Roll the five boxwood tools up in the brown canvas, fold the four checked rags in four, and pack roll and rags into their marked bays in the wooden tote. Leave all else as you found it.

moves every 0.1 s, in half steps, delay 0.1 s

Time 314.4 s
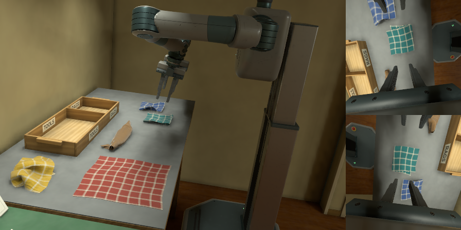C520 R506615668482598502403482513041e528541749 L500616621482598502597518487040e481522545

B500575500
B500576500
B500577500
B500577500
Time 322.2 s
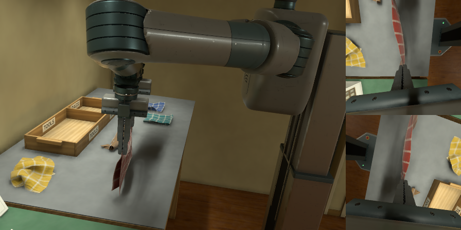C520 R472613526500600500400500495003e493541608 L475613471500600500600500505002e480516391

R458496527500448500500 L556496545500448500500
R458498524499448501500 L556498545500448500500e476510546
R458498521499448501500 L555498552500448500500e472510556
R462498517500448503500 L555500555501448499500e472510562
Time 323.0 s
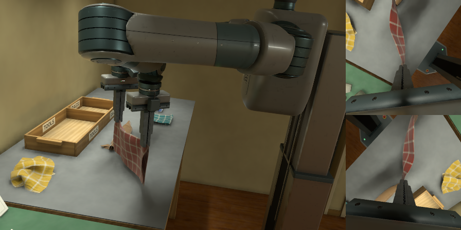C520 R460613532500600500417500444002e493537610 L491613486500600500583500556002e473519406

R469498501499448501500 L547498567500448500500
R472500498499446501500 L544498570500448500500
R476498494499446501500 L540498571501448499500
R477498492500446500500 L537500574501446499500
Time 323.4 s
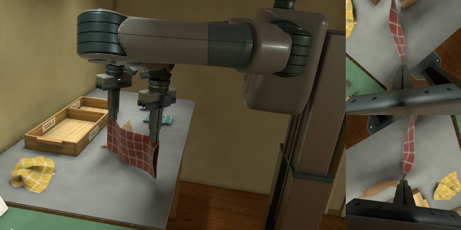C520 R456613532500600500432500426002e492536609 L496613495500600500568500574002e469522419

R481498488501448501500 L532498574500446500500
R483498486501448501500 L530498576500446500500
R484498485500448500500 L527498579501448501500
R485498483500448500500 L526498577501448501500e495514586
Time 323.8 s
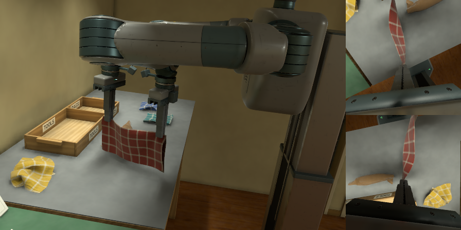C520 R452613530500600500458500409002e491535606 L502613507500600500542500591002e466526432

R487498485500452500500 L523498572501452501500
R491498486499458501500 L521498562500458500500
R494498492499472501500 L515498542501470499500
hold
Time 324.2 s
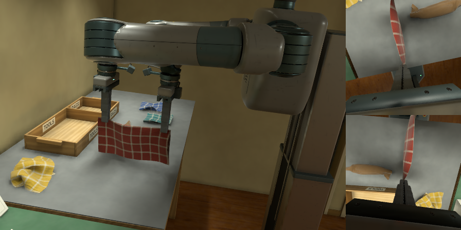C520 R450613528500600500482500402002e489535603 L505613518500600500518500598002e466528445

R500498497500492500500
hold
hold
R501498499
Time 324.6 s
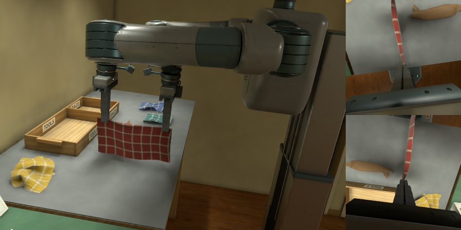C520 R449613528500600500487500401002e489535603 L506613520500600500513500599002e466529447

L503500500499500501500
hold
hold
hold
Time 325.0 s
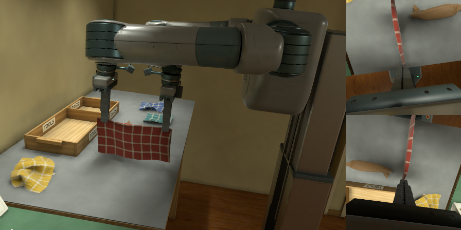C520 R449613528500600500487500401002e489535602 L506613520500600500513500599002e466529448

hold
hold
R505508513 L503506511
R506518525e509508520 L506516525
R508532538e512514525 L508532538
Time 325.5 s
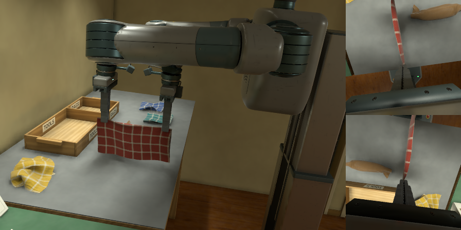C520 R449613528500600500487500401002e489535602 L506613520500600500513500599002e466529448

R508542541503500500500e512518522 L508542541503500500500
R505554521508500500500e498526487 L506554520510500498500
R501562493518500498500e483528445 L501562490518500498500
R496564463524500498500e472530410 L498564462524500498500
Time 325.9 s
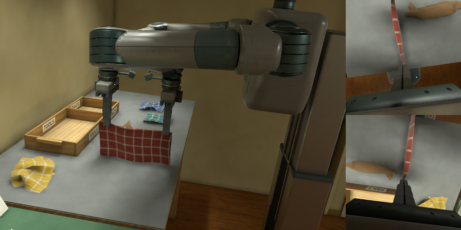C520 R450620534500600501487501401002e491537606 L507620526500600501513499599002e466533453

R493562441527500498500e467530383 L494564442527500498500
R493562432527500498500e470532372 L494562434525500497500
R494560434527500498500 L494562434525500497500
R494560436524500498500 L494562434525500497500
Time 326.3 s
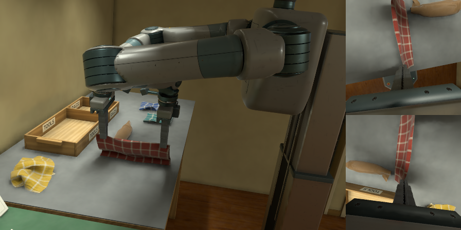C520 R449630526502599515487515402002e486542591 L505630518502599514513485598002e468542437

R494560436524500498500 L496560435525500497500
R494558434524500498500 L494558434525500497500
R493554432525500499500 L494556434525500497500
R493546435524498498500 L496548435524500498500
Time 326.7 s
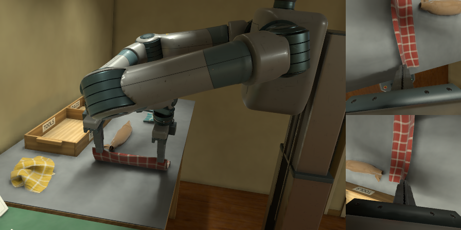C520 R448638517504597526487526404002e484547571 L504638509504597526513474596002e474551416

R494538442523498499500 L496540441523500497500e558518384
R496532446521500498500 L494532445521500498500e554506397
R496528449520500500500 L494528448520500497500e553500407
R495522453518500498500 L496524452518500498500e549496417
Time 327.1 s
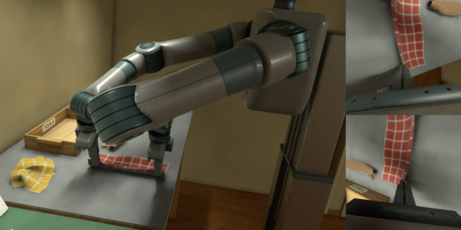C520 R446646507506592539488539409002e486553550 L503646499505592539513461591002e482555397

R496518458516498501500 L496520458516500498500
R499510472 L498512470511500500500
hold
R501500496501500501500
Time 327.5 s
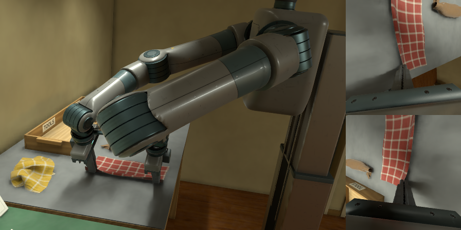C520 R445649500506589546488546412002e492557532 L502649492506589546512454588002e489555386

R501498501
hold
hold
hold
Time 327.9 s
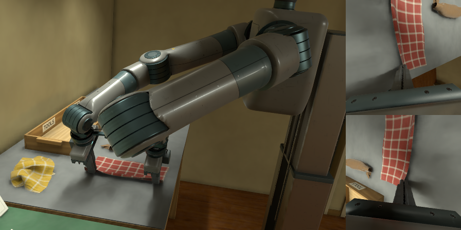C520 R445649500506589546488546412002e493557530 L502649492506588546512453588002e490554384

hold
R504498504 L504498504
L504498507
hold
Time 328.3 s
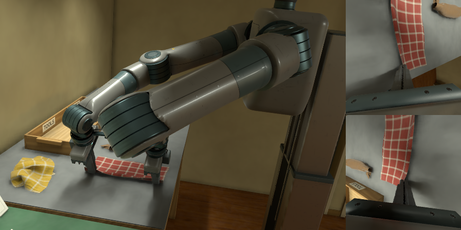C520 R445649500506589546488546412002e493557530 L502649492506588546512453588002e490554384

R504496504
hold
hold
hold
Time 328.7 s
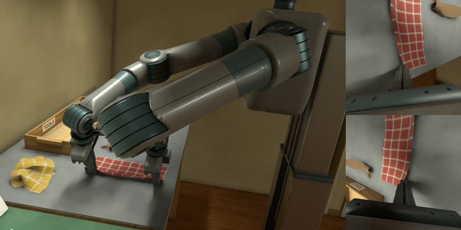C520 R445649500506589546488546412002e492557530 L502649493506588546512453588002e490555385

R503494497501500499513 L503494497500500500513
R501486493500500500520 L501488490499500499520
R501470482490500502500 L500470480490500502500
R501450476480500503505 L496450472480500503505
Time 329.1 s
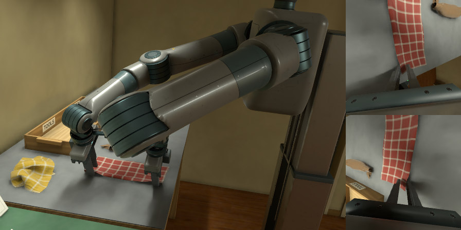C520 R445648499506588546488547412022e493557529 L502648492506588546512453588022e490554384

R502438483473506505500 L495438470473506505500
R506436500470514505504e461452601 L492434470470514505504e457424531
R512440522472526506500 L491442475472526506500e454420537
R519444541478536506505 L490448476476536508504e456414541
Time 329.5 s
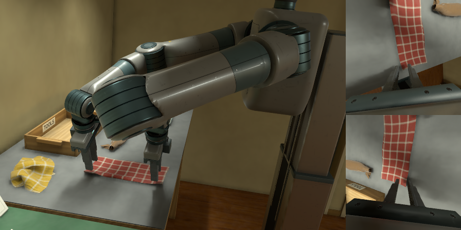C520 R445640497505594535484535408031e488552539 L501640487506594535516465592031e487547386

R524450553480544506500 L488454480479542508500e460420542
R527452562482548505504 L485456483480546506505
R530458564482548505500 L483460486482548505500
R534462566482548505500 L479464491483548506500
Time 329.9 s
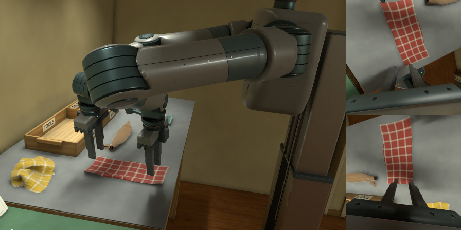C520 R448634503507597524466525409040e484546559 L499633484507597524534475591040e481535392

R535468561483548506500 L476470496485548507500
R538474556486550506500 L474476498488548510500
R539480551487550507500 L473480502490548513500
R542484548487550507500 L472484504492548514500
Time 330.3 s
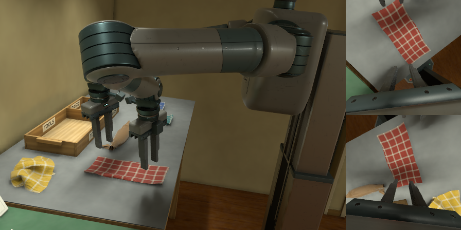C520 R453628513509599512441515421040e485545578 L495628483508599513559484579040e476526398

R544486547487548507500 L470486508495548514500e483462541
R545490546487548507500 L468490511495548514500e483464544
R546492544487548507500 L468492514495548514500e484470543
R546494538487550507500 L466494515495550514500
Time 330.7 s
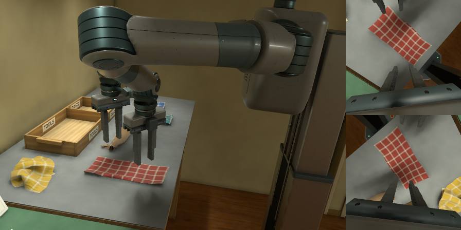C520 R459626520506600504422507438040e488546593 L490627484504600509578491562040e474521404

R546496536489550506500e533514578 L468496516495550514500
R543498530487550505500e533514570 L466498518496548513500
R543502524489550503500 L467502521499548510500
R544506520490550502500 L467506523503550506500
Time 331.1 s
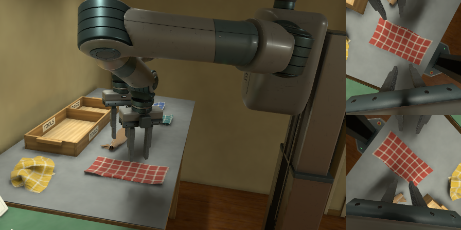C520 R466626525502600496408501460040e493548606 L485626487499600506592498540040e472517410

R543508513492550500500 L464508526507550504500
R541510509491550497500 L465510528509550503500
R541514503491550497500 L467512529509550503500
R541516503491550497500 L468514530509550503500e493500521
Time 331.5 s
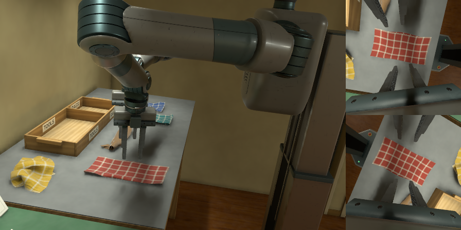C520 R472628527500600491401499485040e498552613 L479628490499600509599499515040e471516412

R538514500493546499500 L471514530507546501500
R533512501493540499500 L474512525507540501500
R523506499494528500500 L483508517506528500500
R514504500 L492504509504516501500
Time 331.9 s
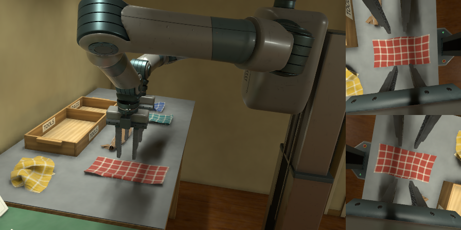C520 R477630528499599487400500509040e502556617 L475630495502599513600500491040e470516415

hold
L501498501
hold
hold
hold
